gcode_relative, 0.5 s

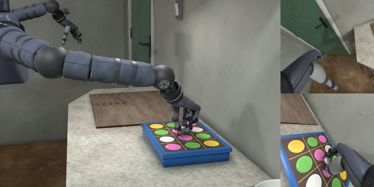R 603 -527 58, 5 -2 -100, 91 41 3, 11, tips 15 31 124, 24 59 126, 6 56 124, -10 43 56, -22 42 51. L 381 479 266, 0 0 -100, -88 -48 0, 96, tips 15 12 123, 21 -106 124, 4 -106 125, -13 -107 122, -28 -104 102. Base. Camera 148 -1454 436, 31 92 -24, 95 -32 0

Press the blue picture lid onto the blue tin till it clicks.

T1 G91 G1 X0.3 Y-0.1 Z-2.2 A0.0 B0.0 C0.0 S17.9
T1 M100 (thumb) -0.8 -18.8 3.8
T1 M100 (index) 2.0 14.2 3.3
T1 M100 (middle) 0.4 7.4 2.3
